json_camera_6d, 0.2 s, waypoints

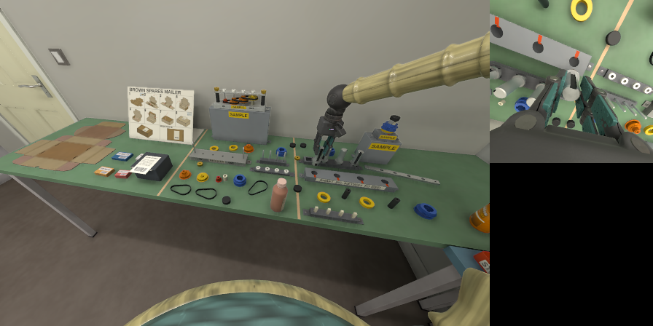R 345 -63 742, 0 76 65, -99 -7 9, 27. Base. Camera 1455, 0 -76 -65
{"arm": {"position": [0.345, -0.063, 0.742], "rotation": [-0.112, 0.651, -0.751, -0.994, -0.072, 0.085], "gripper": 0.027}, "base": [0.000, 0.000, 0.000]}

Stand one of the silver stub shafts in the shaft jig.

{"arm": {"position": [0.342, -0.042, 0.728], "rotation": [-0.182, 0.636, -0.750, -0.983, -0.117, 0.139], "gripper": 0.021}, "base": [0.000, 0.000, 0.000]}
